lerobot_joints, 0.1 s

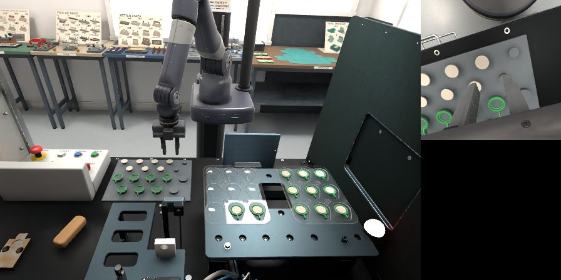R joints 28 43 108 1 29 -29, 382 -170 84, 0 1 -100, -1 100 1, 35. Torso joints 573. Base. Camera 1140 -66 646, -83 4 -56, 3 100 4
{"j1.pos": 28.1, "j2.pos": 42.9, "j3.pos": 107.8, "j4.pos": 0.7, "j5.pos": 29.3, "j6.pos": -29.3, "grip.pos": 32, "t1.pos": 572.5, "forward.pos": 0.0, "left.pos": 0.0, "turn_left.pos": 0.0}

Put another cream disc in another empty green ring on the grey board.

{"j1.pos": 30.8, "j2.pos": 47.0, "j3.pos": 109.3, "j4.pos": 0.3, "j5.pos": 23.6, "j6.pos": -31.6, "grip.pos": 32, "t1.pos": 572.6, "forward.pos": 0.0, "left.pos": 0.0, "turn_left.pos": 0.0}
